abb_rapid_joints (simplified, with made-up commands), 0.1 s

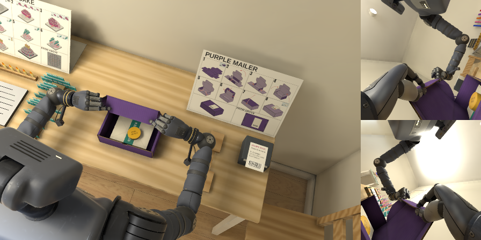R joints 17 18 -6 76 125 -90 -120, 486 -101 185, 28 92 -26, -43 37 82, 0, tips 15 36 124, 17 51 125, 7 45 63, -10 42 56, -22 42 51. L joints 13 21 -13 82 130 -79 -123, 481 82 183, 35 -90 -27, 40 40 -82, 0, tips 15 -37 125, 17 -53 126, 6 -45 63, -10 -43 56, -22 -42 51. Torso joints 785. Base. Camera -7 -277 1265, 44 7 -89, 31 -95 9
T_ROB_R: MoveAbsJ [16.6,17.9,-6.5,76.2,125.4,-89.7,-120.2], v10, fine, tool0;
T_ROB_R: g_MoveTo 0.0;
T_ROB_R: Set_thumb [14.5,36.1,124.3];
T_ROB_R: Set_index [17.2,51.2,125.5];
T_ROB_R: Set_middle [6.6,44.6,63.0];
T_ROB_R: Set_ring [-10.0,42.2,56.3];
T_ROB_R: Set_little [-21.8,41.9,50.8];
T_ROB_L: MoveAbsJ [13.5,21.3,-12.6,81.9,129.6,-79.4,-123.2], v10, fine, tool0;
T_ROB_L: g_MoveTo 0.0;
T_ROB_L: Set_thumb [15.1,-37.3,124.6];
T_ROB_L: Set_index [16.6,-53.1,125.9];
T_ROB_L: Set_middle [6.4,-45.1,63.1];
T_ROB_L: Set_ring [-9.8,-42.5,56.4];
T_ROB_L: Set_little [-22.0,-42.1,51.3];
Set_torso [784.7];
Set_base [0.0,0.0,0.0];

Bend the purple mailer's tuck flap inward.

T_ROB_R: MoveAbsJ [14.2,18.4,-6.3,78.7,127.6,-85.3,-114.6], v100, fine, tool0;
T_ROB_R: Set_thumb [14.5,38.1,124.3];
T_ROB_R: Set_index [17.2,50.1,125.5];
T_ROB_R: Set_middle [6.6,44.3,63.1];
T_ROB_R: Set_ring [-10.1,42.5,56.2];
T_ROB_R: Set_little [-21.4,41.9,50.7];
T_ROB_L: MoveAbsJ [10.8,21.3,-11.8,85.1,131.0,-75.0,-117.5], v150, fine, tool0;
T_ROB_L: Set_thumb [15.1,-38.3,124.5];
T_ROB_L: Set_index [16.6,-51.1,125.9];
T_ROB_L: Set_middle [6.5,-44.3,62.7];
T_ROB_L: Set_ring [-10.6,-43.4,55.6];
T_ROB_L: Set_little [-21.7,-42.1,51.4];
Set_base [0.1,0.0,0.0];
